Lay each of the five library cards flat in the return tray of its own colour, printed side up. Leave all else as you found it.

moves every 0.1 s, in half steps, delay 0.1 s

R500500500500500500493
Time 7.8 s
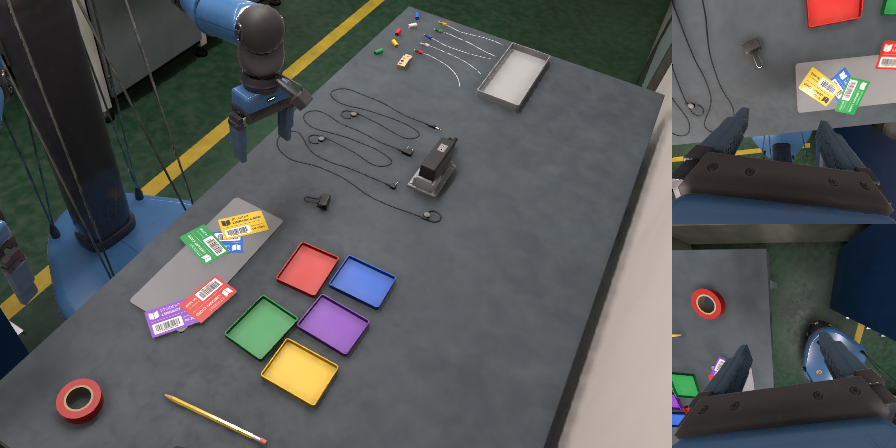C547 R389681378502600496406503534094e363647452 L477680460500600495428496431094e438640530

R511498507499504498500 L506494498
R526494520495512497485 L516482495496498498500
R548490534491520492500 L531470488495494497500
R565488545488526489493 L544458485492492496500
R575486555489526483500 L556446483489492493500
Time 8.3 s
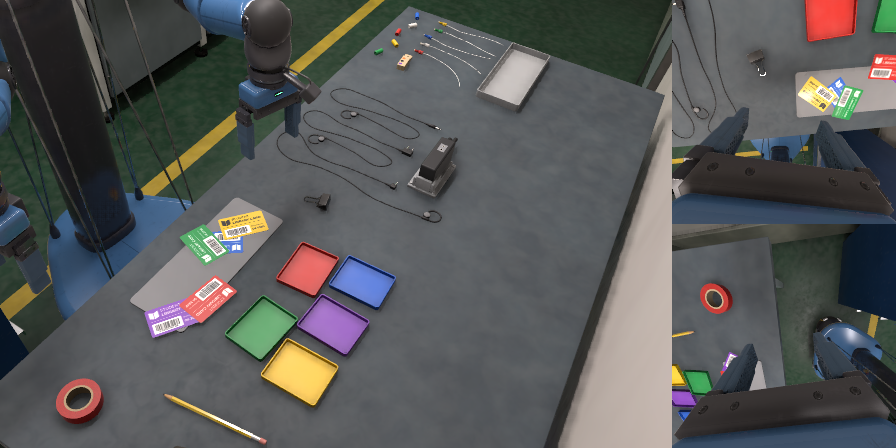C547 R399680384506599489412510546072e364649459 L484674458502600491430495429094e442638528

R583484562491526479493 L566436483488492492500
R587484564494524477500 L570430485488490492500
R589484562496522473500 L568428486488490492500
R586482562501522469500 L567430490488490492500
R587482564506520469500 L565432494488490492500
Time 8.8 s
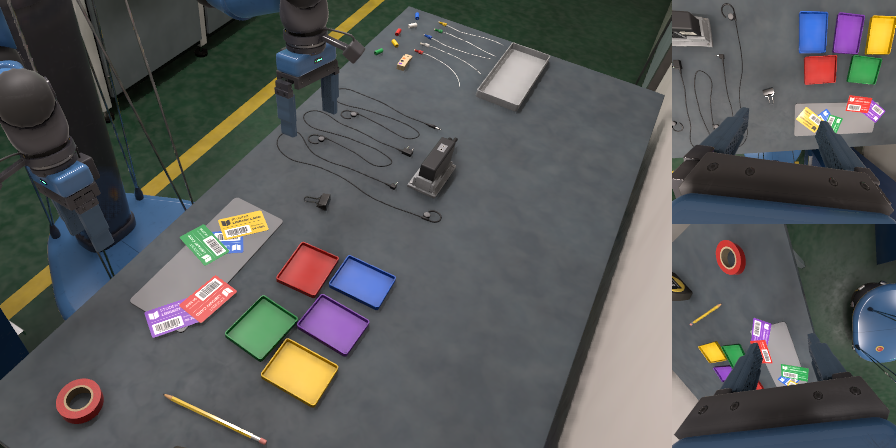C547 R422675402525595481430532564065e362652470 L502655454511597480436492423094e451631523

R587482564511518468500 L559436496491490492500
R587480564515516467500 L554442500491492492500
R586480562521516468500 L542454502492494493500
R586482562526516469500 L528466503496496495500
R586482562533518471500 L516480500497498497500
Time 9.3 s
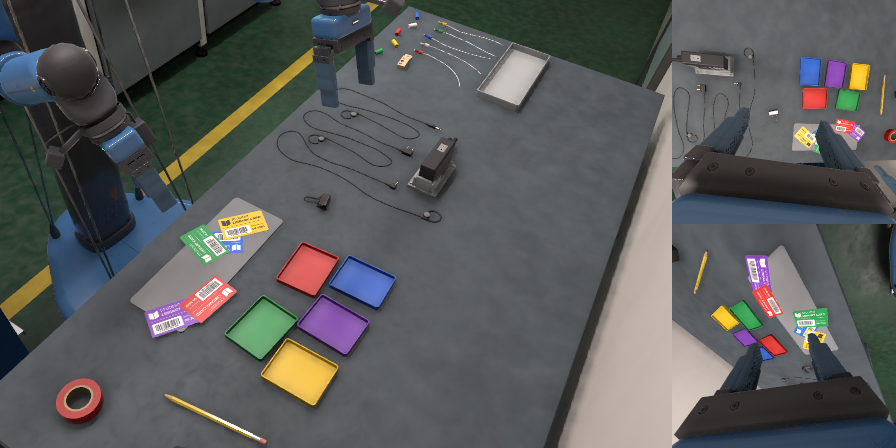C547 R446670419549586489453537580065e362652474 L515641454518595474441490420094e459625521

R584482560540520473500
R585484558544518475500
R585484558546512478500
R579488557543506483500
R571492550537498488500
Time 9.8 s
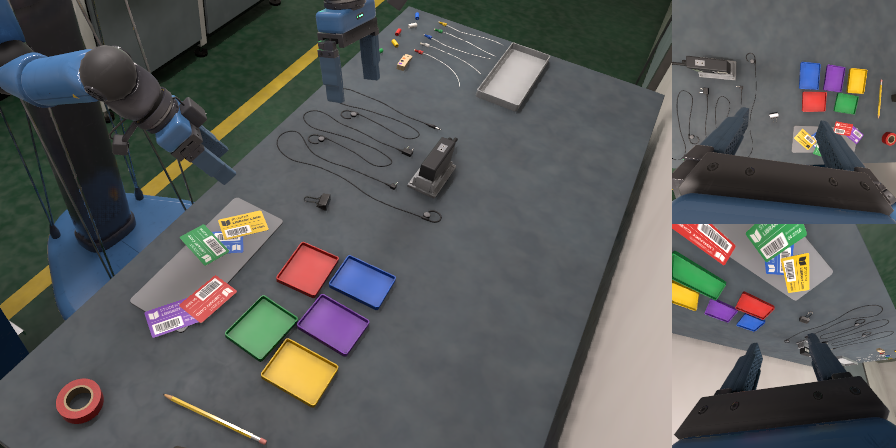C547 R469666436566574513471509595065e369651471 L516640454519595474441490420094e459625521

R555500540524490491500
R538504528511486491500
R520504515505490493500
R507502505500496497500
hold
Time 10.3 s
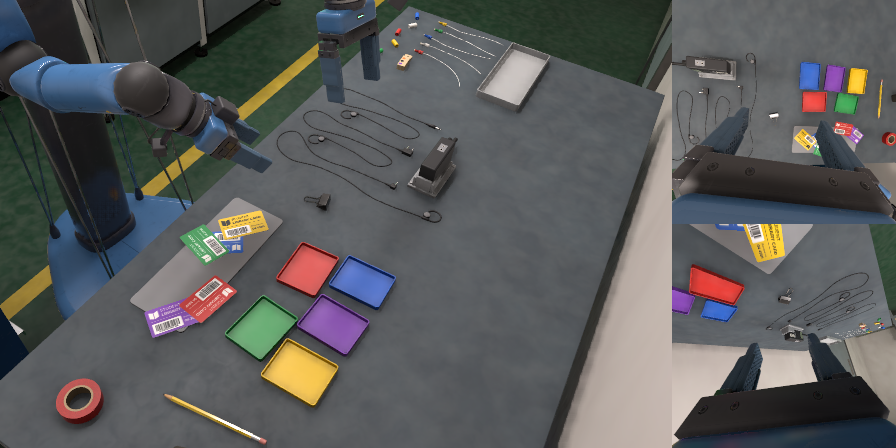C547 R478667443568568527464500593065e374649468 L516640454519595474441490420094e459625521

hold
hold
R500504500 L500502500
R500514500e500514500 L500512500e500512500
R500526500e500528500 L498526501e502528499
R500538500e500538500 L498538501e500538500
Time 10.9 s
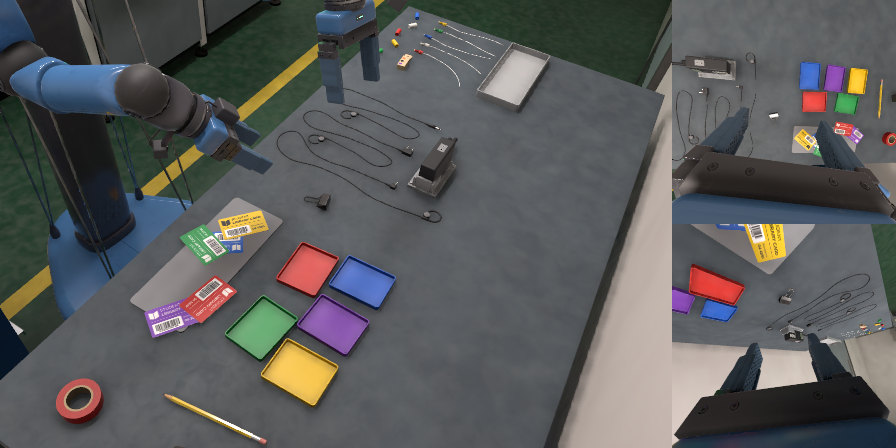C547 R478669443568568526464500593065e374652468 L516642454519595474441490420094e459628521

R500546500e498540501 L500546500e498542501
R500550500e497542503 L500550500e498544501
R500544500e498542501 L500544500e500542500
R498538501e500542500 L500540500e502540499
R498538501e500542500 L500538500e502540499
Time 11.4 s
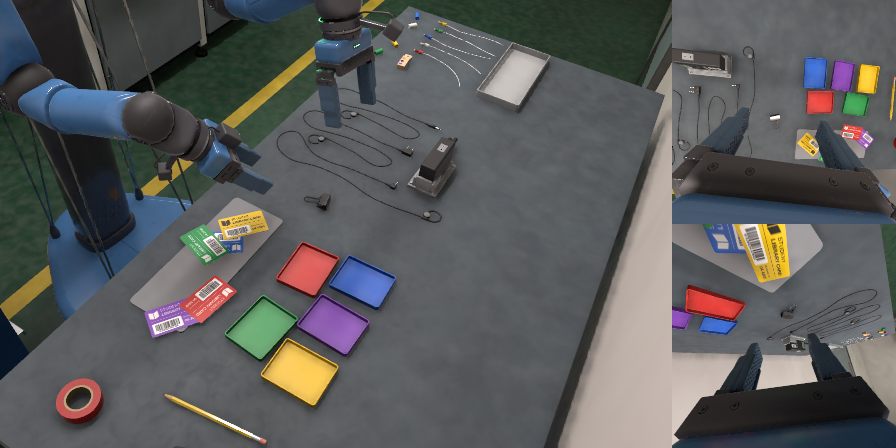C547 R479681443568568526464500593065e373662468 L516654454519595474441490420094e459637521

R500542500e500542500 L498542501e500542500
R500542500e500540500 L498542501e500542500
R500538500e500540500 L500540500e500540500
R500536500e500540500 L500536500e502538499
R500540500e500540500 L500540500e500540500
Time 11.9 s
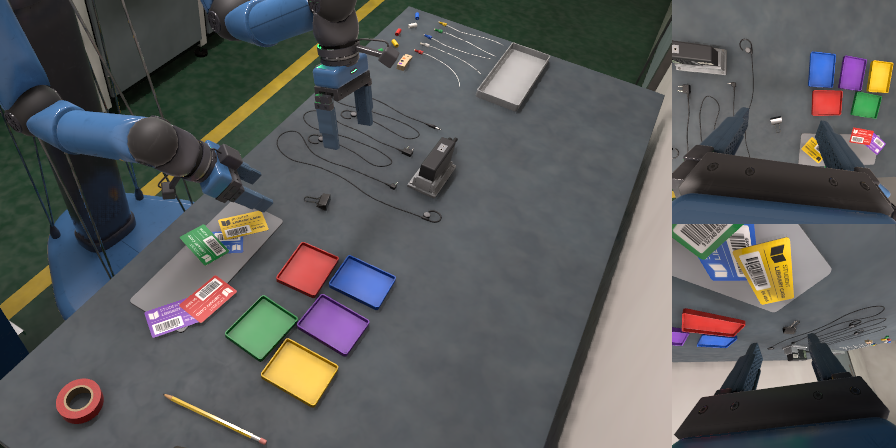C547 R478693443568568526464500593065e373675469 L516666454519595474441490420094e459651521

R500538500e500540500 L500538500e500540500
R498538501e500540500 L498538501e500540500
R499534498e500540500 L498534501e502538499
R500524500e503538497 L500524500e503532495
R500510500 L500510500
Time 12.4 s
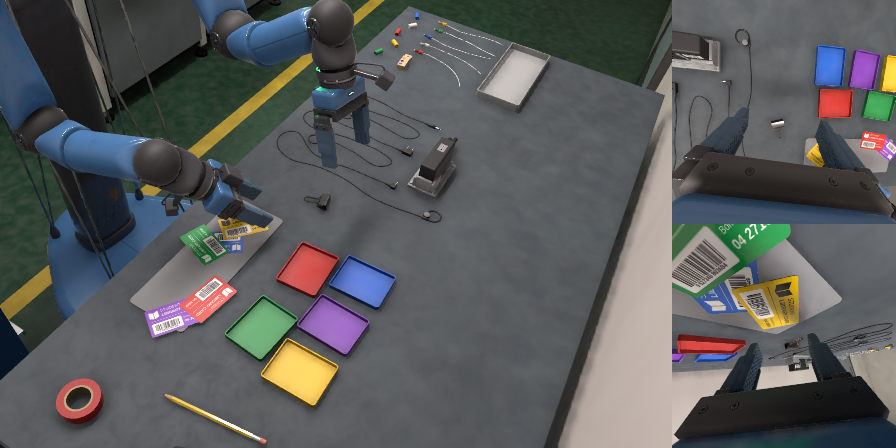C547 R478704443568568526464500593065e374686468 L516677454519595474441490420094e459662521

hold
hold
hold
L500500500
hold
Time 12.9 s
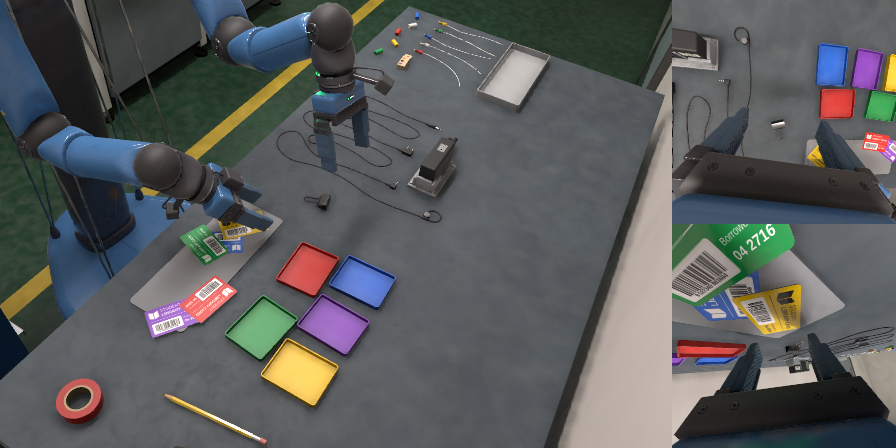C547 R478704443568568526464500593065e374687468 L516677454519595474441490420094e459662521

R501510502
R503522503500500500495
R503522503
R503516500
R501508502
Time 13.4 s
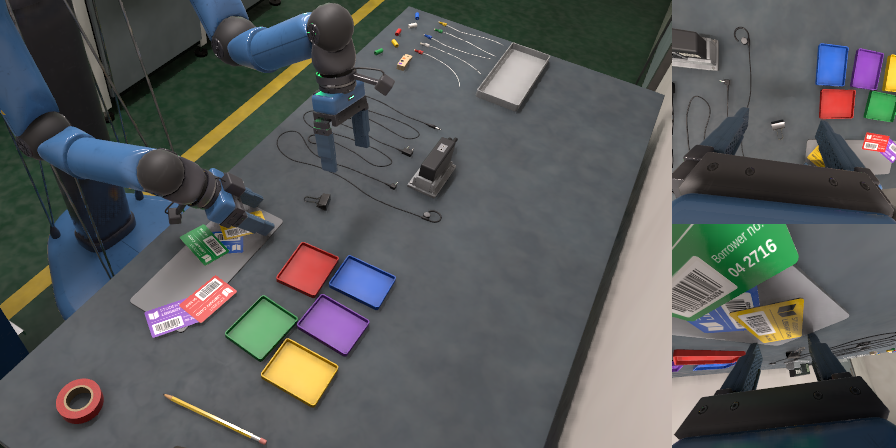C547 R479708443568568527464500593065e373687469 L516677454519595474441490420094e459662521

R501506502500500500500
R502506499500500500495
hold
R500506500498500501495
R503506500498500501494
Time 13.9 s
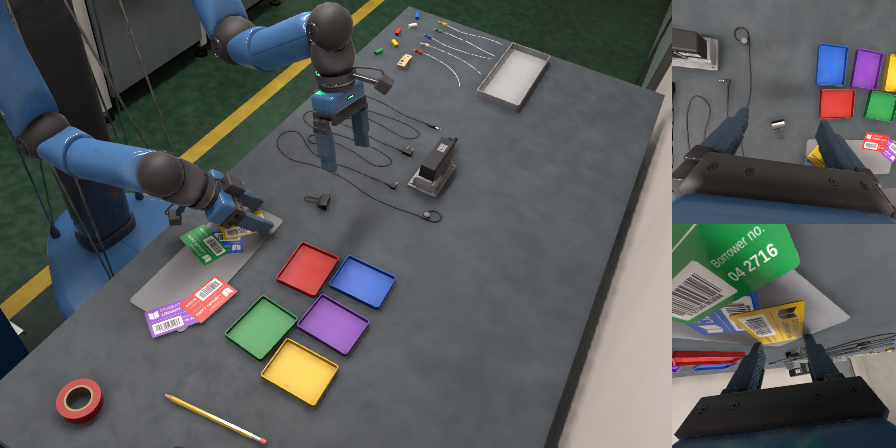C547 R479708443569568527463500593054e373687469 L516677454519595474441490420094e459662521

R506506495501506502500
R511506488500516500500
R517506483498524501500
R521506478500530503500
R524506476500534500500
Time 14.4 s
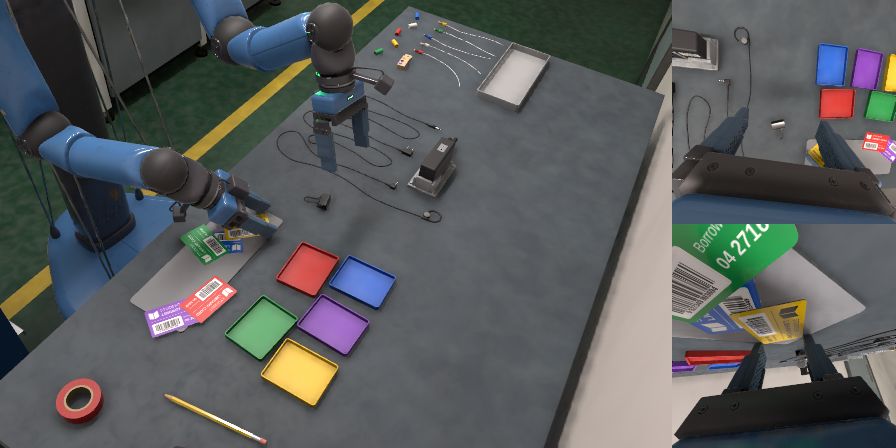C547 R483708439572568515479500598053e374687469 L516677454519595474441490420094e459662521

R526504474500534500500
R526504474498534501500
R524504473498534501500
R521504478498530501500
R516504482498524501510
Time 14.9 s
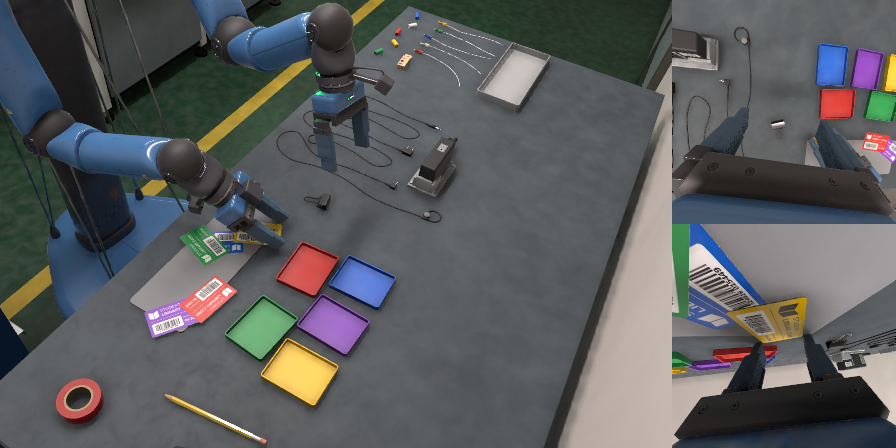C547 R489708433573568493510500600053e376686470 L516677454519595474441490420094e459662521

R511504488500514500508
R505500496499506498500
hold
hold
R500500500500500500500
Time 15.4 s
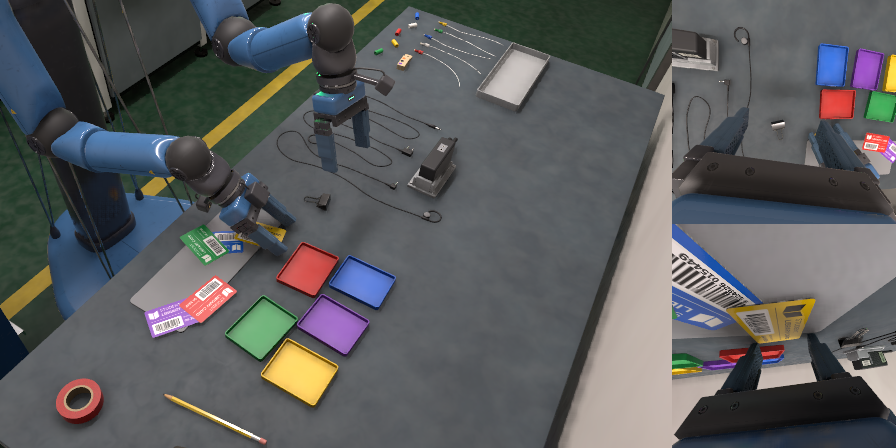C547 R491709431572568488516500599061e377686471 L516677454519595474441490420094e459662521

R500500500
R500500500
R500502500
R500502500500500500495
hold
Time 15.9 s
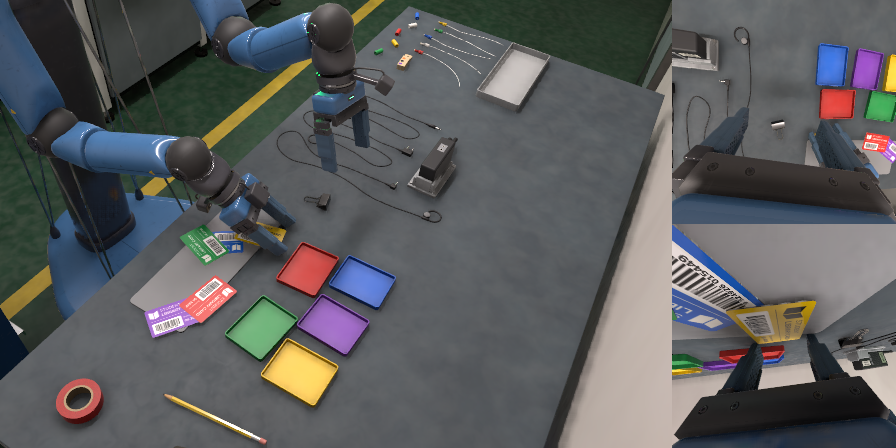C547 R491709431572568488516500599057e377686470 L516677454519595474441490420094e459662521

R500500500501500502495
hold
R500500500500500500495
hold
R498500501500500500495
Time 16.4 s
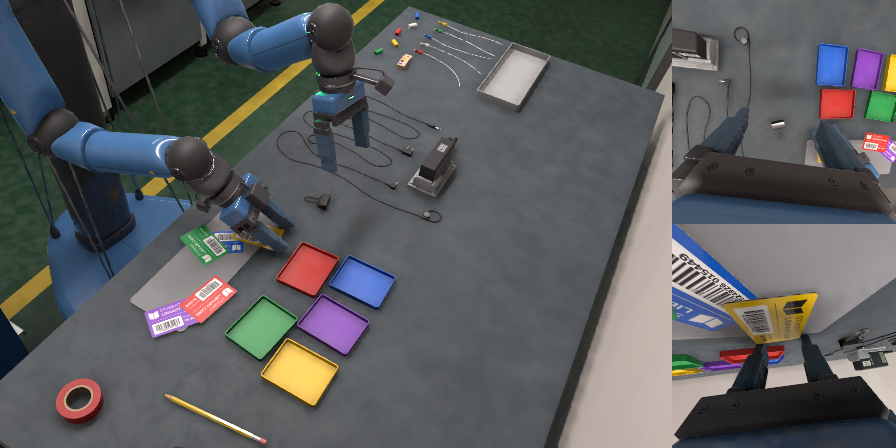C547 R491709431572568488516500599047e377686470 L516677454519595474441490420094e459662521

hold
R500500500500500500495
hold
R500500500500500500495
hold
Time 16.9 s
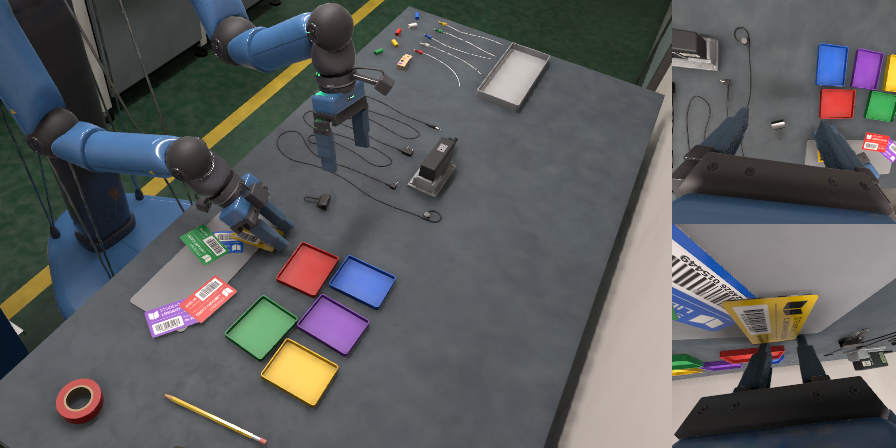C547 R491709431572568488516500599031e377686470 L516677454519595474441490420094e459662521

R500500500500500500495
hold
R500500500500500500495
hold
R500500500500500500495
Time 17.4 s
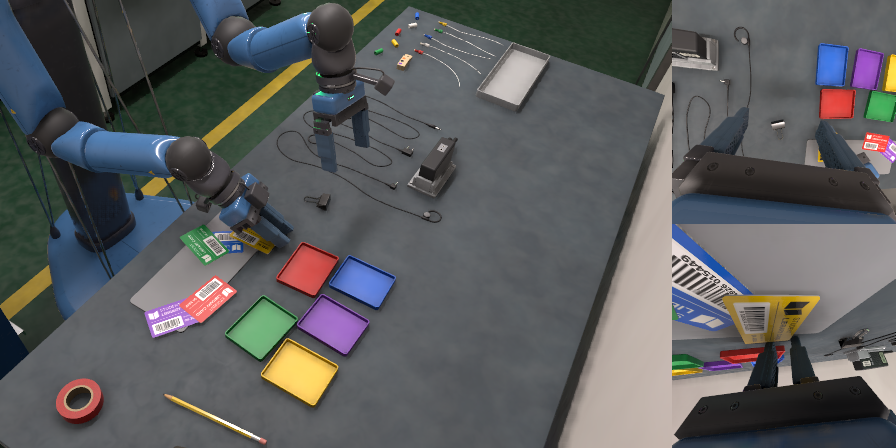C547 R491709431572568488516500599021e377686470 L516677454519595474441490420094e459662521

hold
R501500502500500500495
hold
R500500500502500499497
hold
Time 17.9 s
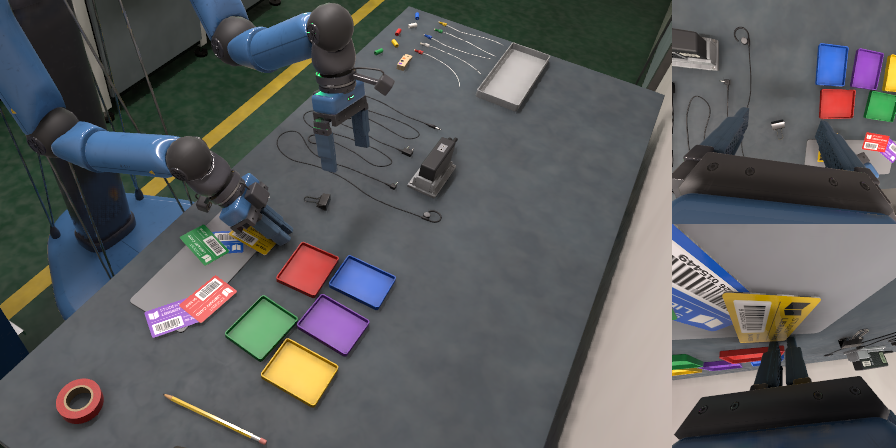C547 R491709431572568488516499599007e377686470 L516677454519595474441490420094e459662521

R500500500500500500497
hold
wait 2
R498500501500500500540
R500500500500500500540
R500500500500500500540
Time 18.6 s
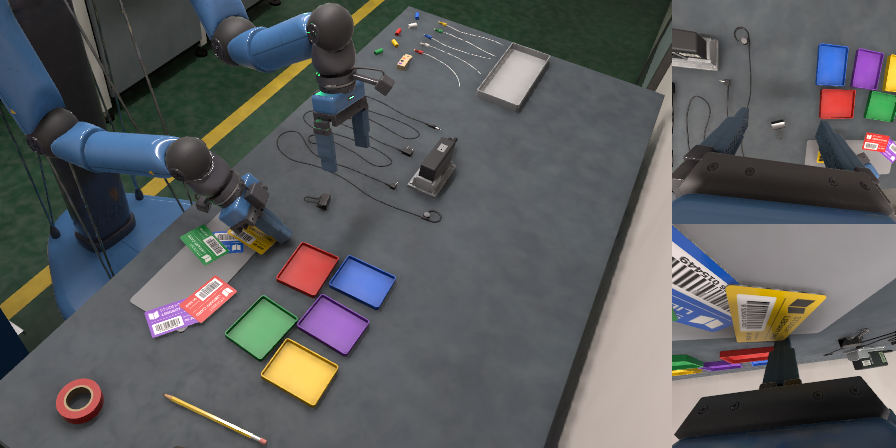C547 R491709431572568488516499599004e377686470 L516677454519595474441490420094e459662521

R500500500500500500540
R500500500500500500540
R500500500500500500532
hold
hold
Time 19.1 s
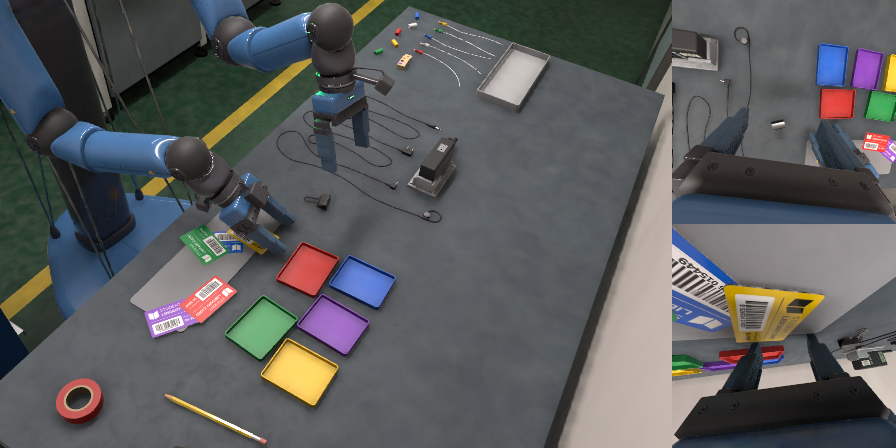C547 R491709431572568488516499599065e377686470 L516677454519595474441490420094e459662521

R502496499
R500488500
R500480500
R500480500
R500482500
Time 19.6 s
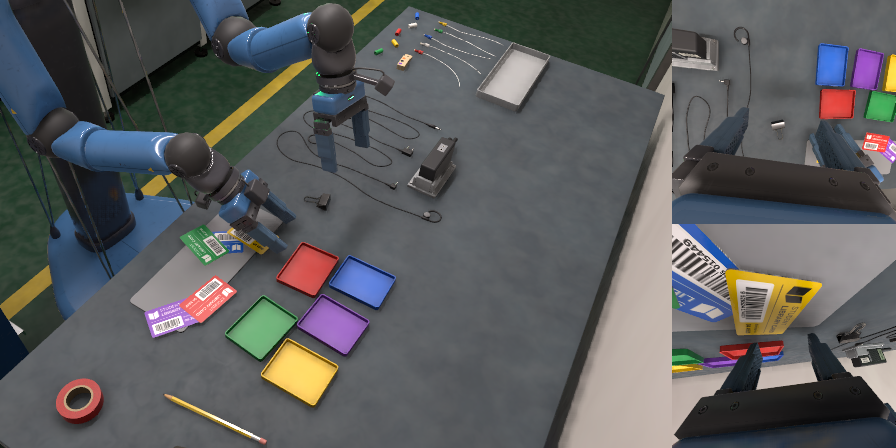C547 R491706431572568488516499599065e378686470 L516677454519595474441490420094e459662521

hold
hold
hold
R495490497500508500500
R489482493498518501500
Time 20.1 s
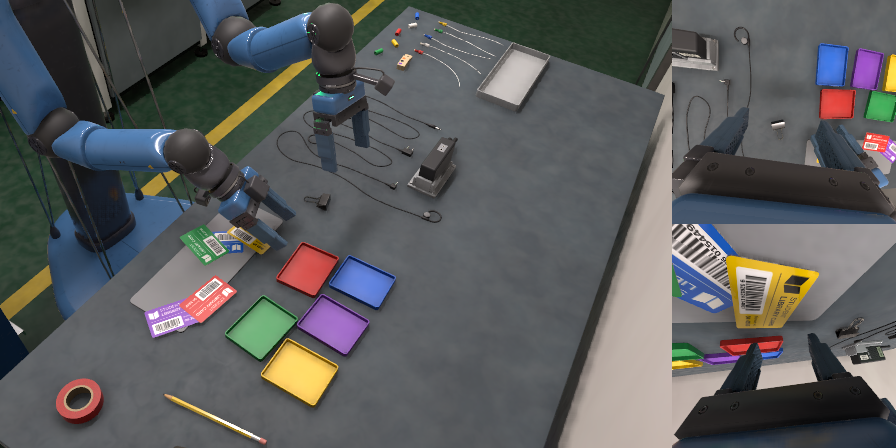C547 R490704431572568487519499598065e378686470 L516677454519595474441490420094e459662521

R482486491498530501500
R478494489500540503500
R477502488500540503500
R480506488498536501500
R484514490500528500500
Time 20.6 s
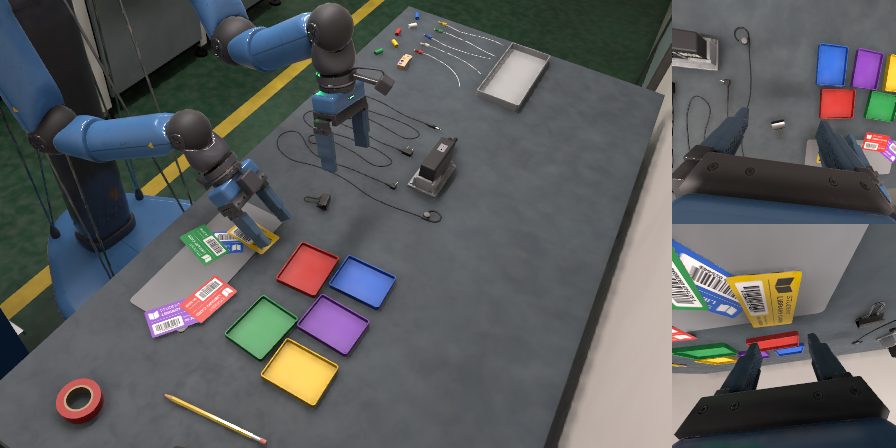C547 R485703428564569466547501588065e376687473 L516677454519595474441490420094e459662521

R489516496500518500500
R493510498
R497504500500502500500
R500500500
hold
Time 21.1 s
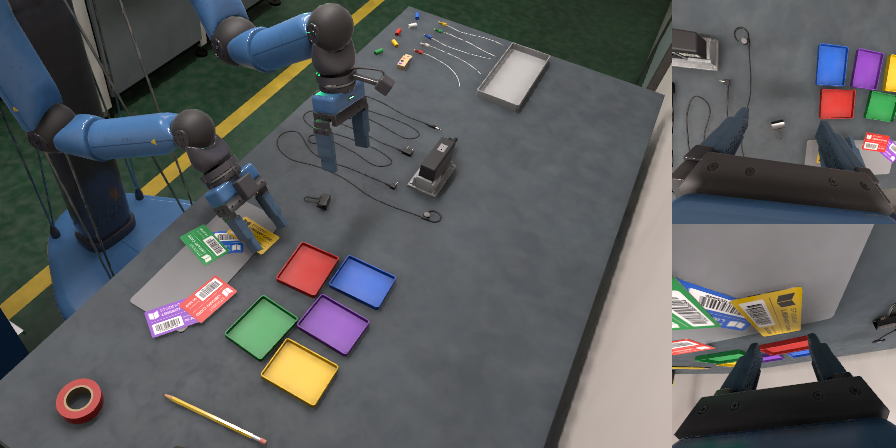C547 R483705427559569459557501582065e375687474 L516677454519595474441490420094e459662521

hold
hold
R502510499
R502518499
R502518499
R502512499
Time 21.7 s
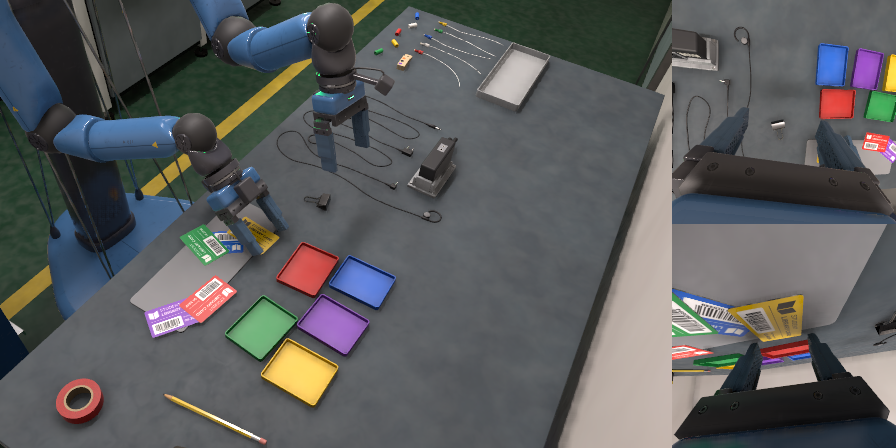C547 R484708427559569459557501582065e375687474 L516677454519595474441490420094e459662521

hold
hold
R498500501500500500495
hold
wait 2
R500498500500500500495
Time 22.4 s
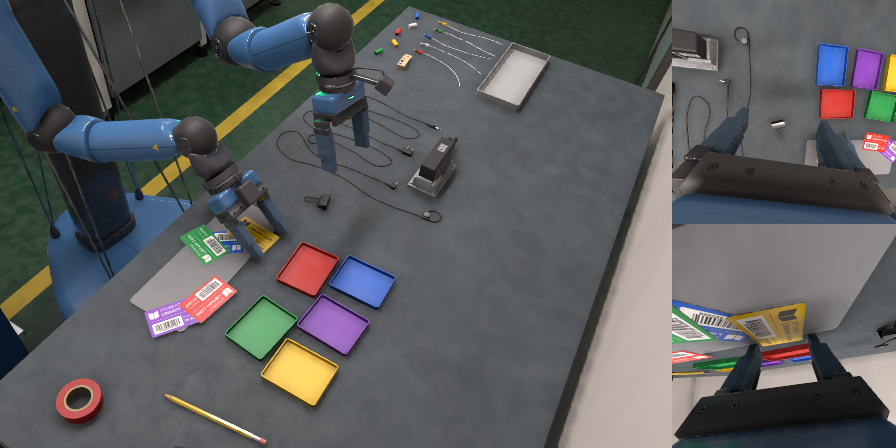C547 R484709427559569459557501582060e375687474 L516677454519595474441490420094e459662521

hold
R500500500500500500495
R500500500
hold
hold
R500480500500500500495
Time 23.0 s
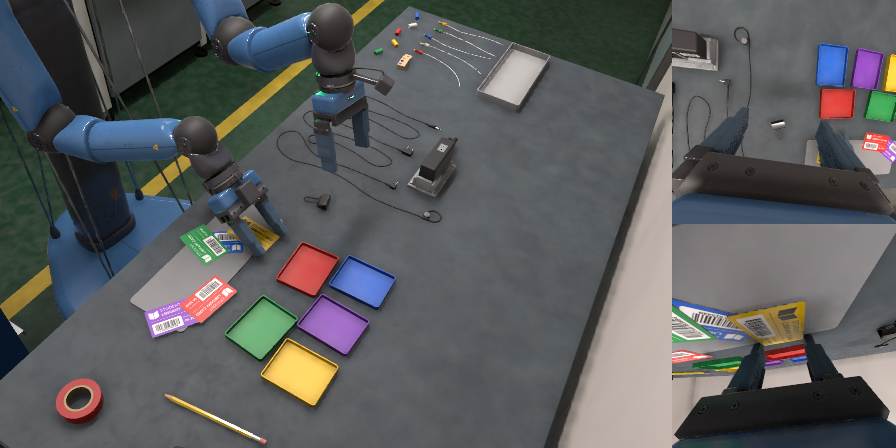C547 R484709427559569459557501582054e375687474 L516677454519595474441490420094e459662521

R502460493
R510452471
R518454449499498498500
R526464427497498497500
R531478414496498495500
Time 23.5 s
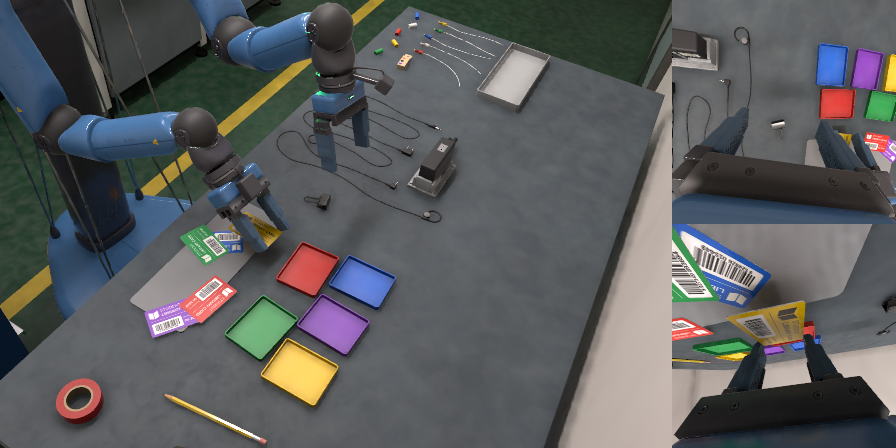C547 R487699419560569459556501583053e382684469 L516677454519595474441490420094e459662521

R533490407495496494500
R533494407497496493500
R533496407497498493500
R533500410496498495500
R533502410496496495500
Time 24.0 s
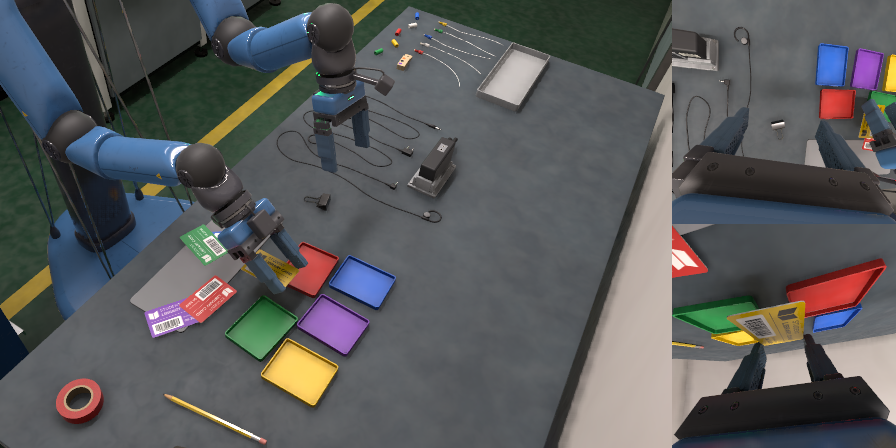C547 R496697393565564458554500584053e393677456 L516677454519595474441490420094e459662521

R533504407497496493500
R533506407498498494500
R533508410496498495500
R530512419496496495500
R525514432498498494500
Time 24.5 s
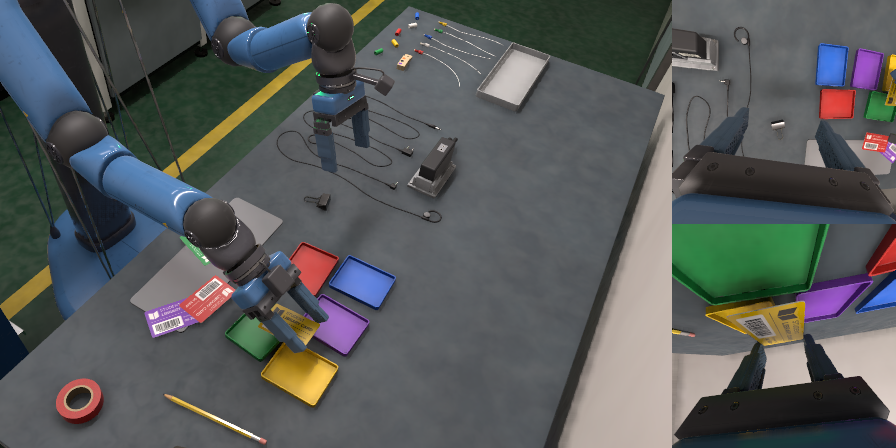C547 R506699368569559459551500586053e404663440 L516677454519595474441490420094e459662521

R515514452
R509516470499498498500
R506512488
hold
hold
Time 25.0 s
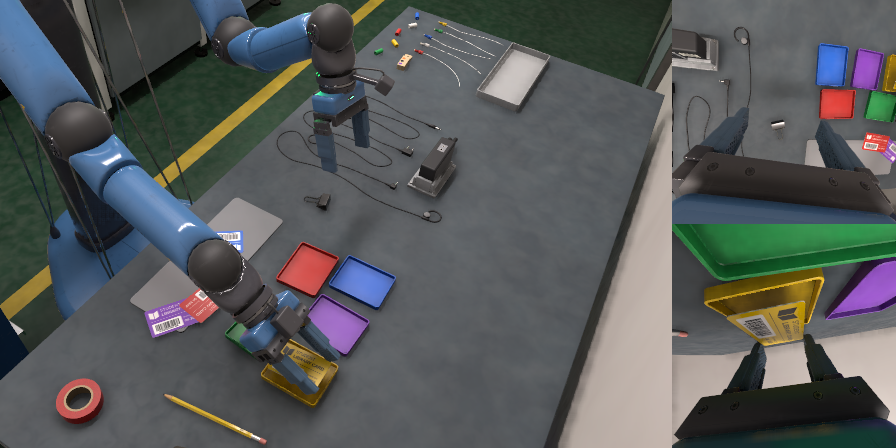C547 R509702358571557459550500587053e408654433 L516677454519595474441490420094e459662521

hold
hold
R500508500
R500518500
R500516500
R500510500500500500510
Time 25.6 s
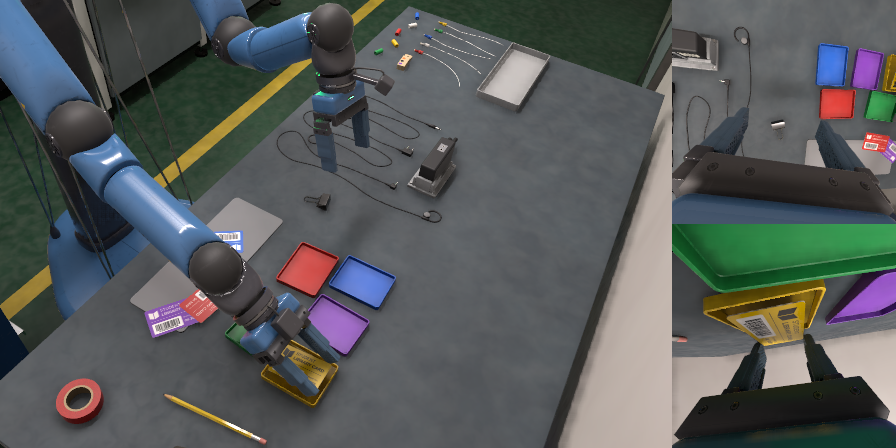C547 R509705358571557459550500587053e409653433 L516677454519595474441490420094e459662521

R498504501500500500508
R498500501
hold
hold
hold
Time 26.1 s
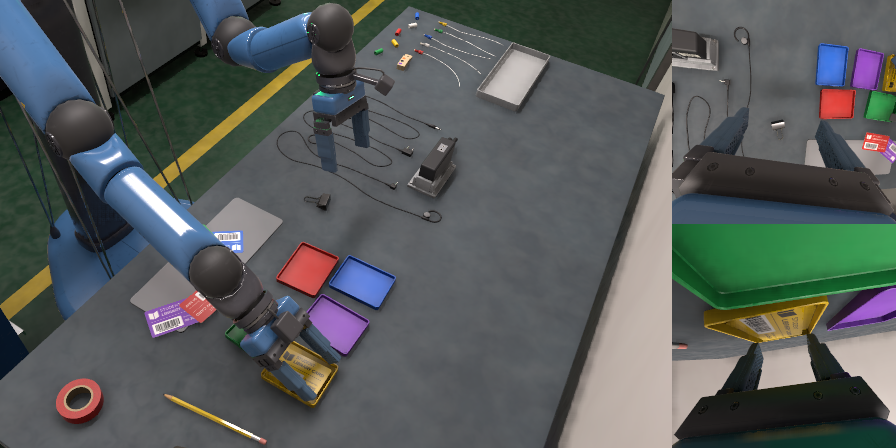C547 R509706358571557459550500587061e409653433 L516677454519595474441490420094e459662521

hold
hold
R492486506500502500508
R481472515501502502516
R464472529503502503500
R450474540501504504517
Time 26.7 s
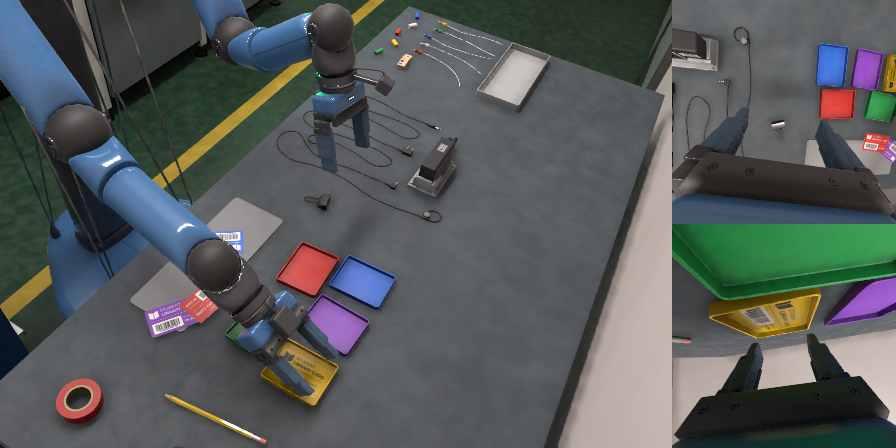C547 R506702360570558459551500586076e403661438 L516677454519595474441490420094e459662521

R435480550501506504500
R429486555503506503508
R427492556504504505500
R427496556502504506500
R427500559502506506500
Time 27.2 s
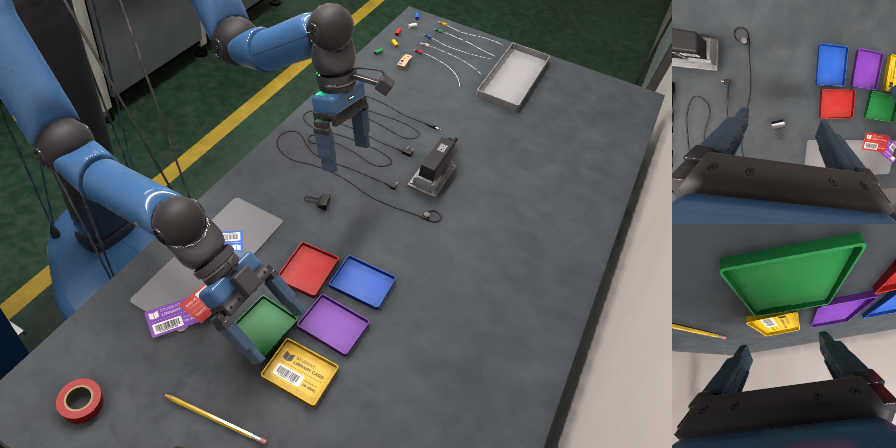C547 R488698374566562457555500584094e388678452 L516677454519595474441490420094e459662521

R427504559504506505500
R427506556504506505500
R427510556505506506500
R433516551504506505500
R444522542503504503500
